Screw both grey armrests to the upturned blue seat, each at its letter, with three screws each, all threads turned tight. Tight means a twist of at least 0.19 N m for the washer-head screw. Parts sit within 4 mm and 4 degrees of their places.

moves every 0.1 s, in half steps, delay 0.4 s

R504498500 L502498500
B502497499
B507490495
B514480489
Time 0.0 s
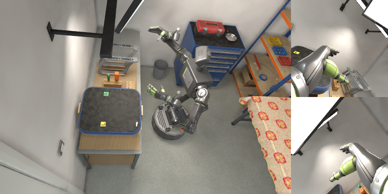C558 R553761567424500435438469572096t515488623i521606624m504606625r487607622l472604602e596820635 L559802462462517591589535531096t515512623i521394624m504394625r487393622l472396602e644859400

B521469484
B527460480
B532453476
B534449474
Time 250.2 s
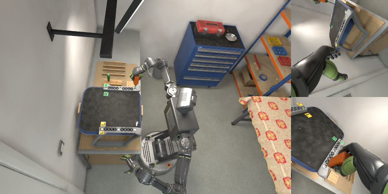C558 R523819489502600503401503489036t514521624i520571625m504572625r487569622l473568609e582817537 L509832313443581491514499401073t515497625i521409626m504409625r487409622l473408608e597830275

R502508502500502498500t508544482r501492498
Rt513544482i500478493
Rt518544483i500480494m499485496
R502498502500500500500t523544482i499482494m499484495r501492498
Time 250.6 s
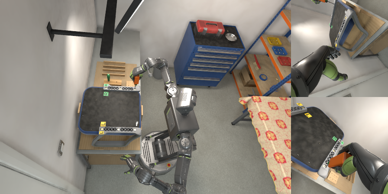C558 R523819489502600503401502490036t509521624i520570625m504573625r487571622l473568609e582817537 L509832313443581491514499401073t515497625i521409626m504409625r487409622l473408608e597830275

Rt526545482
hold
R502498502t527545481m497483495r501493498
Rt528546480
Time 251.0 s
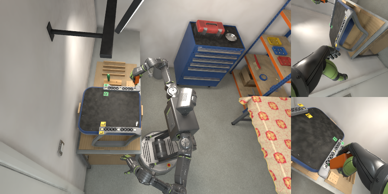C558 R523819488502600502401502488034t499521622i523566625m506575625r486570622l473568609e582817538 L509832313443581491514499401073t515497625i521409626m504409625r487409622l473408608e597830275

R502498502500502498500
R501498508500492496500
R503498512498480496500
R503498510500474498500t526546479i497480493
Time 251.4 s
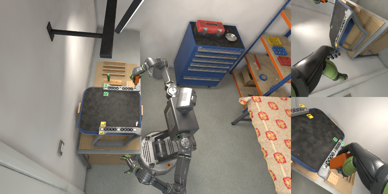C558 R523819489502600502401502487034t501521623i523566625m506574625r487568622l473568609e583817538 L509832313443581491514499401073t515497625i521409626m504409625r487409622l473408608e596830275

R503498508502472498500
R504498504502472498500
R504500502500472500500t519545479i498476492
R504500502500472500500
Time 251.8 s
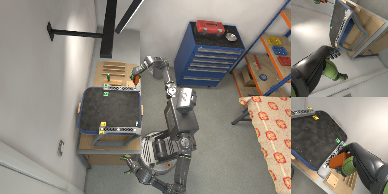C558 R523819489503600501404504474036t508521623i523569625m505574625r487567621l473568609e584817538 L509832313443581491514499401073t515497625i521409626m504409625r487409622l473408608e597830275

R504500500502472500500t515545480i499473491m499485495r500499500
R504500498502470500500t512544480r500502501
R504500500502470500500t509543481r500505502
R504498500502474498500
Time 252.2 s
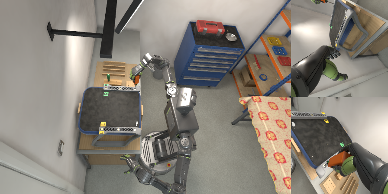C558 R523819490503600502413503451036t517522624i521572625m504573625r487563620l473568609e586817538 L508832313443581491514499401073t515497625i521409626m504409625r487409622l473408608e597830275

R506498501502480498500t502542482i498471490m501489497r500502500
R506496501500486498500t499541482r501496499
R506494501500490500500
R504492500500492500500t496541482m501491497r501496499
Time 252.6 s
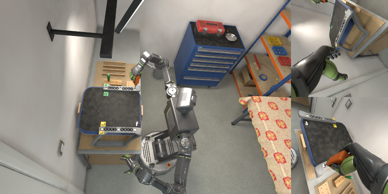C558 R523818490502600503427503432034t526523624i522573626m502571624r487565622l473568609e586817538 L508832313443581491514499401073t515497625i521409626m504409625r487409622l473408608e596830275

R504484500t495541483r500501500
R504470498502500498500
R502456496502506498500t494541482m501490496
R501448488500510498500r501496499
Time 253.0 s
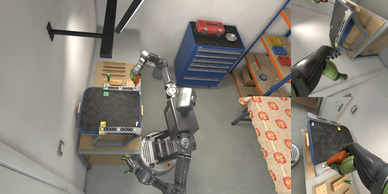C558 R523818490502600503434503425033t528523624i520573625m503570624r488563621l473568609e584817538 L508832313443581491514499401073t515497625i521409626m504409625r487409622l473408608e597830275

R502450474500512500500t495541482
R505464444500514500500
R507480416500518500500e444488475
R507490400500520500500t496542483i499472491m502488496e441480469
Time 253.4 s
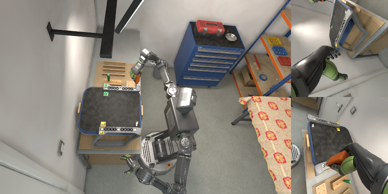C558 R524812490503600504433504426034t524523624i521573626m503571625r487566621l473568609e578818536 L509832313443581491514499401073t515497625i521409626m504409625r487409622l473408608e597830275

R507492394500520500500t495542483e443468465
R505494394500520500500e447460463
R505494396500522502500e449454459
R507494396500522500500t498543481r501492498e452444454
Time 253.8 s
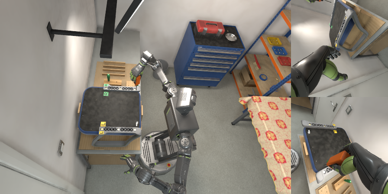C558 R524806477503600503425504434035t522522624i521573626m503571625r488566622l473568609e565816531 L508832313443581491514498401073t515497625i521409626m504409625r487409622l473408608e597830275

R507494396500520500500e456438448
R507494396498520500500e459434440
R507494398498522500500e466430435
R505494398498522502500e465434425
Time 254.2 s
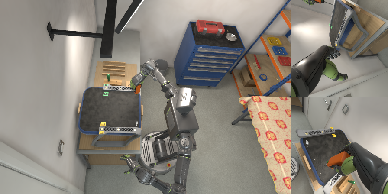C558 R524806455503600503416505446036t518521625i520571625m504572625r487567622l473568609e553808523 L508832313443581491514499401073t515497625i521409626m504409625r487409622l473408608e597830275

R507494400500520502500t498543481i501474491e471434417
R507494398500520500500e480432412
R505494400498522500500e482440406
R507496400498522502500i498476492r501492497e487448400
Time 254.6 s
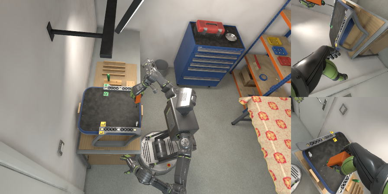C558 R525805433504600503408505460036t517521624i520571625m504572625r487567622l473568609e545793510 L509832313443581491514499401073t515497625i521409626m504409625r487409622l473408608e597829275

R507496402500520502500t504543482m500485495r501495498e501444402
R506498410500518502500e508452406
R505502424498516502500t505543482r501492497e503470418
R504518454498510500500e495492447
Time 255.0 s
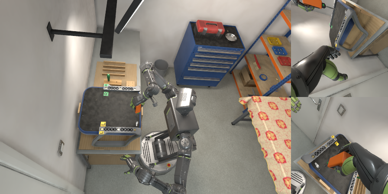C558 R525805410505600502403505475036t512521624i523570625m505574625r487567622l473568609e539779491 L509832313443581491514499401073t515497625i521409626m504409625r487409622l473408608e597830275

R502526482498504500500e492504477
R500518500t506543482
hold
R504496504500500500500
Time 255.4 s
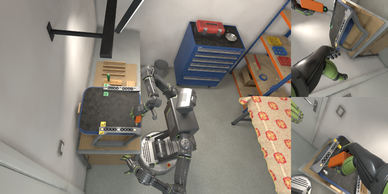C558 R526806391504600502401504487036t512521624i523570625m505574625r487566622l473568609e540770471 L509832313443581491514499401073t515497625i521409626m504409625r487409622l473408608e597830275

hold
R504496500t507543482i498475492r501494498
hold
hold
